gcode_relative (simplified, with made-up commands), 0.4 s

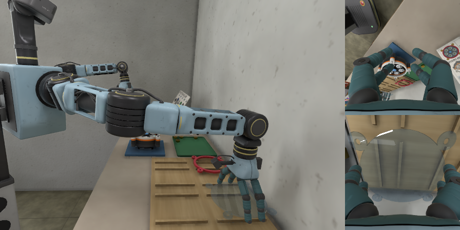R 284 -719 80, 0 0 -100, 69 72 0, 112, tips 19 -81 122, 19 80 122, -19 80 122, -19 -81 122. L 571 55 213, -2 -25 -97, 99 -10 0, 36, tips 18 26 130, 19 -26 131, -19 -26 131, -19 26 131. Base. Camera -219 -827 422, 80 55 -23, 58 -81 5

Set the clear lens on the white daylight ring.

T1 G91 G1 X38.5 Y98.0 Z17.4 A-0.1 B-0.1 C15.0 S111.7
T2 G91 G1 X0.3 Y-0.1 Z-0.2 A0.0 B0.0 C0.0 S36.4
